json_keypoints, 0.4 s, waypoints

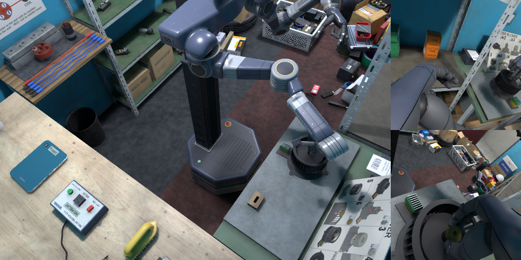R 561 -205 1024, 0 0 -100, -44 90 0, 20, tips 15 28 124, 23 63 125, 6 65 125, -10 40 62, -21 40 56. L 403 247 1157, -2 -82 -57, -100 2 1, 80, tips 15 1 125, 24 -94 125, 6 -94 125, -10 -40 66, -21 -39 59. Base. Camera 635 -886 2060, -40 41 -82, 80 59 -10
{"right": {"points": [561.8, -204.7, 1144.1, 570.1, -223.1, 1024.2, 552.5, -186.9, 1024.1], "thumb": [14.9, 28.4, 124.1], "index": [23.4, 62.7, 124.9], "middle": [6.2, 64.6, 124.7], "ring": [-9.9, 40.1, 61.9], "little": [-21.0, 40.1, 56.2]}, "left": {"points": [406.4, 345.6, 1225.4, 353.4, 248.7, 1156.9, 453.4, 246.2, 1156.1], "thumb": [15.2, 0.9, 124.8], "index": [24.0, -94.1, 125.5], "middle": [6.3, -94.3, 125.0], "ring": [-9.8, -40.4, 65.9], "little": [-20.9, -38.8, 59.4]}, "base": [0.0, 0.0, 0.000]}

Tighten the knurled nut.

{"right": {"points": [561.8, -204.3, 1144.7, 559.4, -216.8, 1024.7, 563.5, -191.7, 1024.7], "thumb": [16.0, 41.9, 120.5], "index": [22.6, 57.3, 123.2], "middle": [6.2, 57.8, 122.6], "ring": [-9.8, 40.6, 57.6], "little": [-21.0, 40.1, 53.9]}, "left": {"points": [406.4, 346.0, 1225.2, 353.5, 248.9, 1156.8, 453.5, 246.5, 1156.0], "thumb": [15.3, 1.3, 124.3], "middle": [6.3, -94.6, 125.0], "ring": [-9.9, -40.4, 65.8], "little": [-20.6, -38.8, 59.4]}, "base": [-0.1, 0.1, 0.000]}
